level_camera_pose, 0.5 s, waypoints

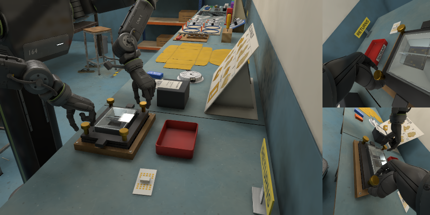R -229 398 634, -1 100 -1, 83 2 56, 20, tips 12 17 104, 13 63 105, 5 36 59, -8 34 51, -18 34 46. L -65 396 769, 0 100 1, -71 -1 71, 21, tips 12 -16 104, 12 -62 105, 5 -37 57, -9 -35 51, -19 -34 46. Base. Camera 473, 0 47 88, 100 1 0
R443600408499600499583502556020t500500500i500500500m500500500r500500500l500500500 L484599442500600501429499571021t500500500i500500500m500500500r500500500l500500500 B500500500

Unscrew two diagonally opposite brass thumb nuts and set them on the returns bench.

R443599409500600500599500486021t499500500i499501500m500500503r500500504l501499503 L484599442500600501494499600022m500500505r500500503l501501504 B500499500
